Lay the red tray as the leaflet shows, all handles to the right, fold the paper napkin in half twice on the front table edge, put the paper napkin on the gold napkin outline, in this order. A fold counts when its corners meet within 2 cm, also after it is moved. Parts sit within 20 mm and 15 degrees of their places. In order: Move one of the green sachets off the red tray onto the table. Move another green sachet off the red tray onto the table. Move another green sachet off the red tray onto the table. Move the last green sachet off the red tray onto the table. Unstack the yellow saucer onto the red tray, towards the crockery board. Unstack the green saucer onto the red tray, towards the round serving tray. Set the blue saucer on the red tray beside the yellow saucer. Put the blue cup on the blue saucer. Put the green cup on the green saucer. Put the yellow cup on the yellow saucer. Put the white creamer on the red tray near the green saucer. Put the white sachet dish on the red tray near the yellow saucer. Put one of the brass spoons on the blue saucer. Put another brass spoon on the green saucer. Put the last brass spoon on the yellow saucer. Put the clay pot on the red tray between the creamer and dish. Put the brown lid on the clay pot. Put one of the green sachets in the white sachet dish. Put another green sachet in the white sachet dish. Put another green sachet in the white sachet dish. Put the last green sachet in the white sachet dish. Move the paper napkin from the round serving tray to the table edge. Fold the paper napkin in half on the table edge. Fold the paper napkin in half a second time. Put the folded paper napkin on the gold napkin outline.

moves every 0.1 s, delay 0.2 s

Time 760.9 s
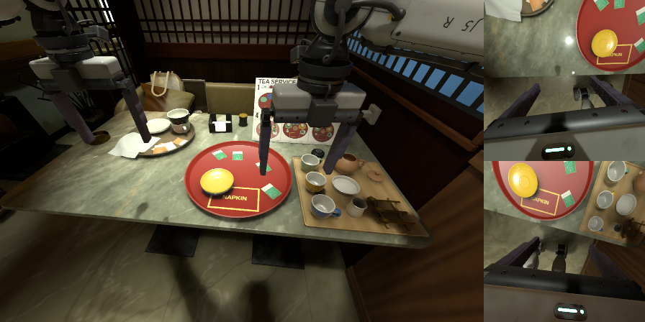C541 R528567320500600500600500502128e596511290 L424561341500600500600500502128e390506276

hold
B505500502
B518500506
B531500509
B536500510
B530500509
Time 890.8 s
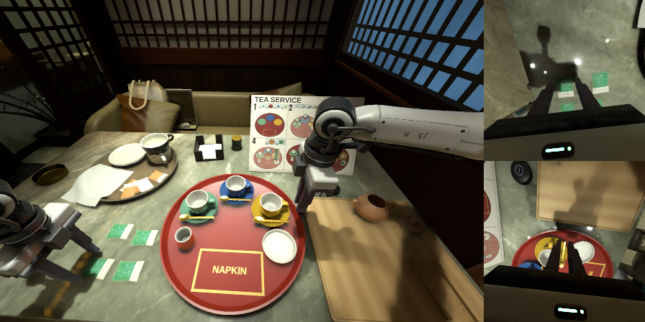C541 R545600324500600500495500400017e612530285 L400623293500600500505500600055e362539230

R562497510500500499540
R562500510499500499540e521501473
R561502510500499499530
R561505510
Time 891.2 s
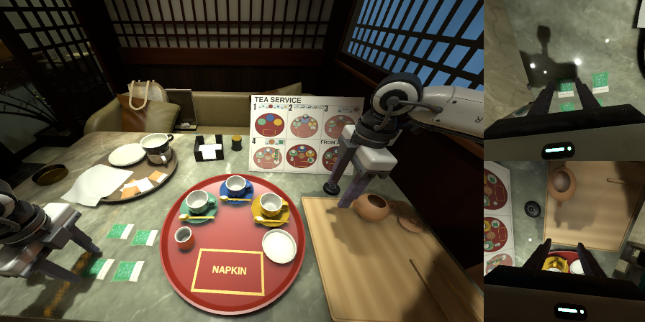C541 R571595328500600500495500400089e624531272 L400623293500600500505499600055e362539230

R555512509500500499500
R545520508
R531523506
R516521503
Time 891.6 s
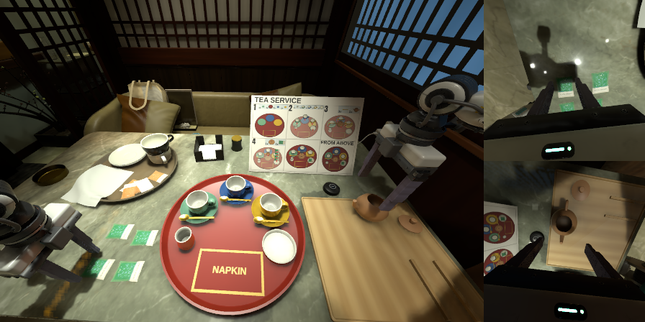C541 R596599332500600500496500400108e628534264 L400623293500600500505499600055e362539230

R506515501
R501508500
hold
R500500500
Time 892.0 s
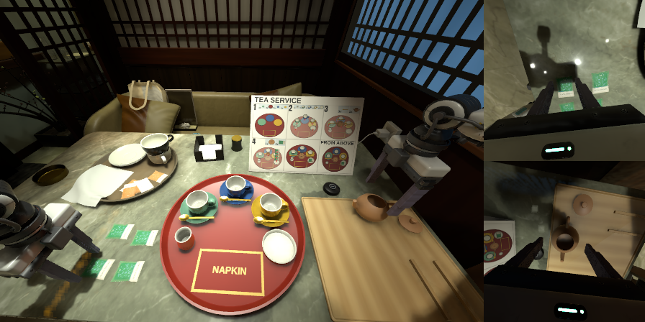C541 R603607333500600500496500400108e629536263 L400623293500600500505500600055e362539230

hold
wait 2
R500511499500499500500
R500522499
R500528499
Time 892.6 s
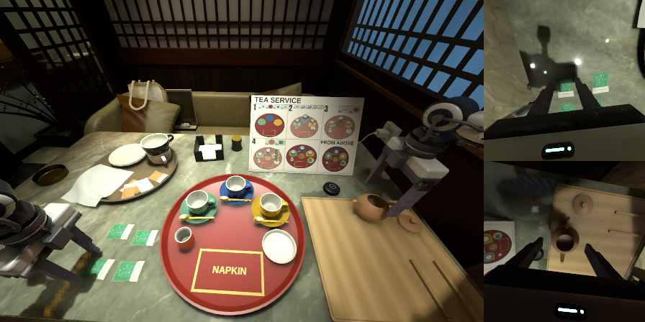C541 R603609333500600500496500400108e629537263 L400623293500600500505500600055e362539230

R499528500
R499523500
R500515500500500500471
R500508500
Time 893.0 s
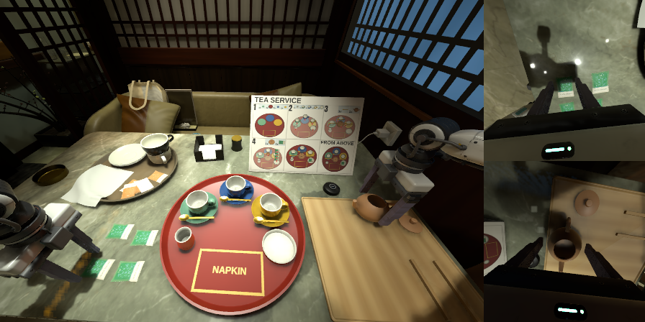C541 R603621333500600500497500400108e629540264 L400623293500600500505500600055e362539230

Re500496501
R500500500
hold
hold
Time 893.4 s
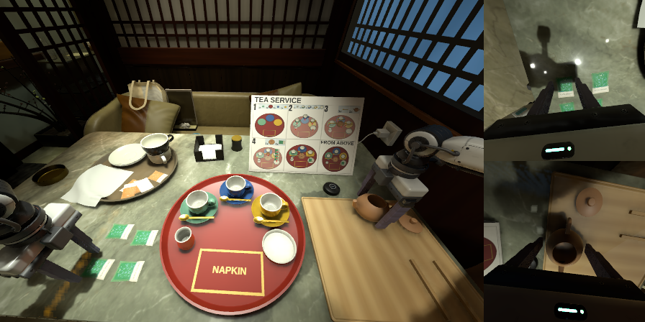C541 R603622333500600500497500400087e628539264 L400623293500600500505500600055e362539230

R500497500
R499484500
R494469500
R479461497
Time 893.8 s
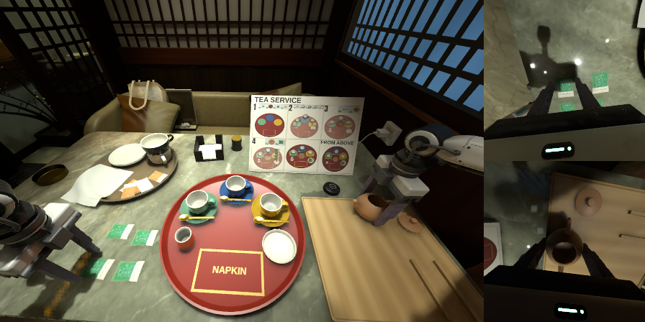C541 R603620333500600500497500400087e629539264 L400623293500600500505500600055e362539230

R464462496
R451473494
R444486493
R441494493
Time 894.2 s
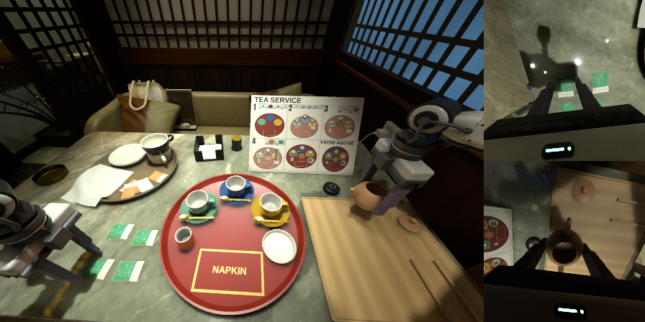C541 R588605331501600500497500400087e627535267 L400623293500600500505500600055e362539230

R440498493e481495526
R439500492e477494528
R440500492500501501500
R440499493
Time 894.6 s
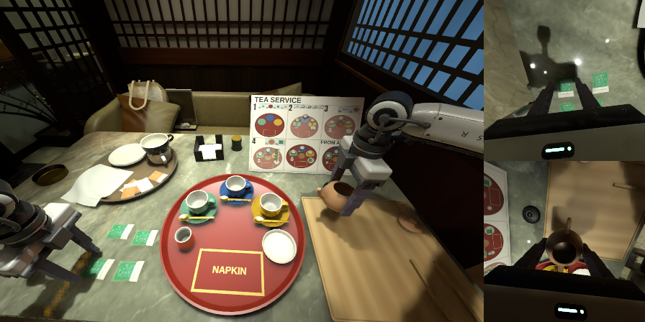C541 R562603328501600500497500400087e618533279 L400623293500600500505500600055e362539230

R440499493
R440499493
R440500493
R440500492e455496524
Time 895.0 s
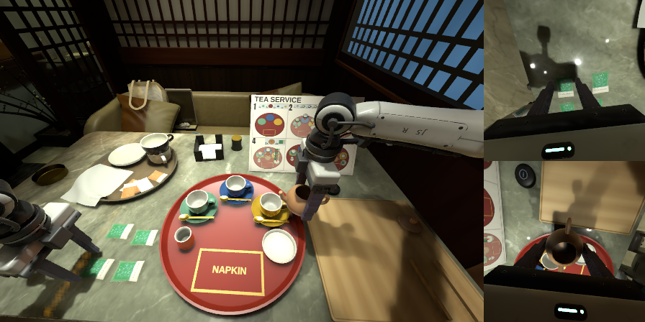C541 R535603325501600500496500400087e602532292 L400623293500600500505500600055e362539230

R440501492
R441506493
R444513493
R455522495
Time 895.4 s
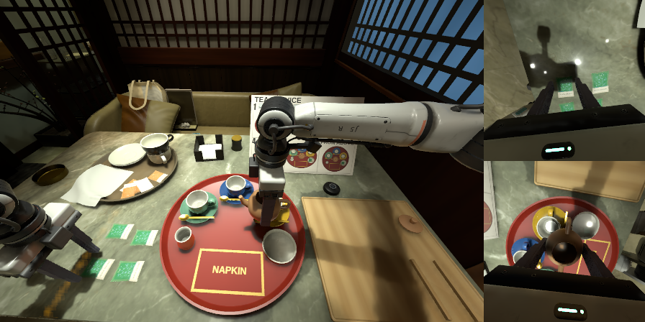C541 R508605321501600500496500400087e580532302 L400623293500600500505500600055e362539230

R468530497
R483530499
R494524499
R500513500
